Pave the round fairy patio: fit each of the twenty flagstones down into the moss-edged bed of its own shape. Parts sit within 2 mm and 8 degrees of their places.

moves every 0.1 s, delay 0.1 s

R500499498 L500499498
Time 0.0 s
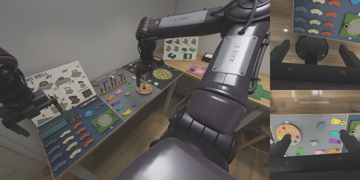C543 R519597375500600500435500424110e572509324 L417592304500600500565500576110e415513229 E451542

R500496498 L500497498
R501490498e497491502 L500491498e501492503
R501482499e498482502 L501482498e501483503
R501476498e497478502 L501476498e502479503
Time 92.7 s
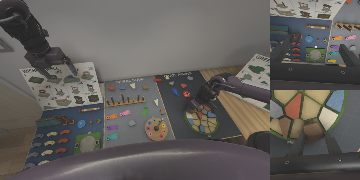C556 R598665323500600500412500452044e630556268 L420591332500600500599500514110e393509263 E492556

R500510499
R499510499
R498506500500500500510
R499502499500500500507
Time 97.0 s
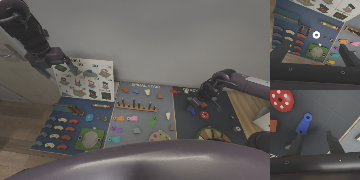C556 R598660323500600500412500452051e630555266 L420591332500600500599500514110e393509263 E492556

R501499507502504501490
R502499517504507502500
R504500527504509502500
R505500534504509501500
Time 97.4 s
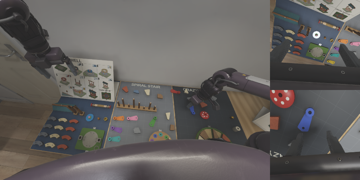C556 R599659329498600504409500458051e630555267 L420591332500600500599500514110e393509263 E492556

R506501539504508501500
R506501541505509502500
R506502541505509501500
R506503539505508501500
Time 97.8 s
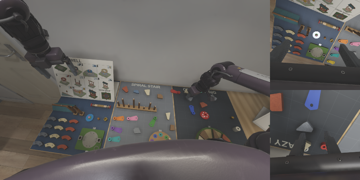C556 R602660346497599510404500471041e627559274 L420591332500600500599500514110e393509263 E492556

R505503533505508501500
R504504525504509500500
R502504516503507500500
R501504508501505500500
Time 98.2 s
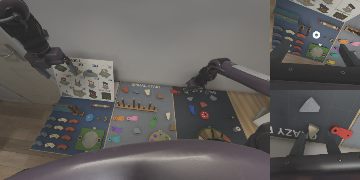C556 R604663360497599517401500484041e622563282 L420591332500600500599500514110e393509263 E492556

hold
R499499500
hold
hold
R499511500501502500500
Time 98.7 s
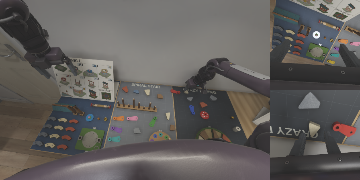C556 R604664362498599517401500487041e621564284 L420591332500600500599500514110e393509263 E492556

R499523501501503500500e492508508
R500521500
R500512500500501500481
R500505498
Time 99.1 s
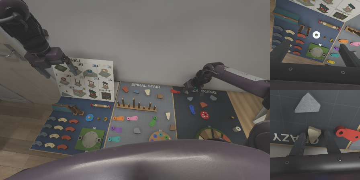C556 R604671363498598518401500490041e619566286 L420591332500600500599500514110e393509263 E492556

R499501498
hold
hold
hold
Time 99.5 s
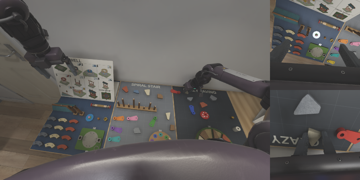C556 R604673362498598517400500490028e618567286 L420591332500600500599500514110e393509263 E492556

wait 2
R499490499500500499490
R500480497
R502475487500506500500
R504476475500513500500
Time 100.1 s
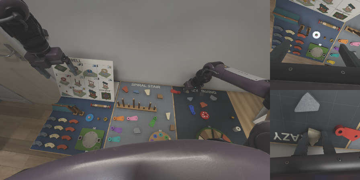C556 R604669362499598517400501490028e619565285 L420591332500600500599500514110e393509263 E492556

R507483463500516500500
R509492452500516501500
R509497448500516501500
R509499448500516500500
